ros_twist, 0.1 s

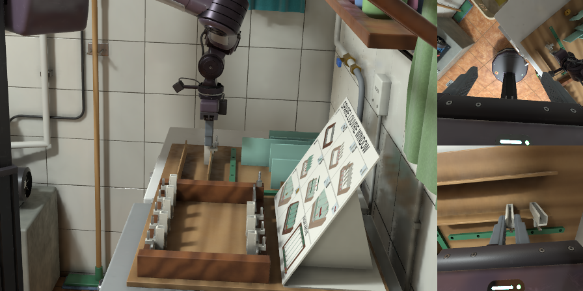R 427 -230 83, 0 0 -100, 71 71 0, 13. L 482 36 478, 0 0 -100, 0 -100 0, 110. Base. Camera -783 -1547 669, 65 69 -32, 73 -68 4

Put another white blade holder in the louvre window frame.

right_twist: {linear: {x: 0.001, y: -0.004, z: 0.031}, angular: {x: 0.00, y: 0.00, z: 0.00}}
right_gripper: {position: 0.000}
left_twist: {linear: {x: 0.000, y: 0.000, z: 0.000}, angular: {x: 0.00, y: 0.00, z: 0.00}}
left_gripper: {position: 0.110}
cmd_vel: {linear: {x: 0.000, y: 0.000}, angular: {z: 0.00}}
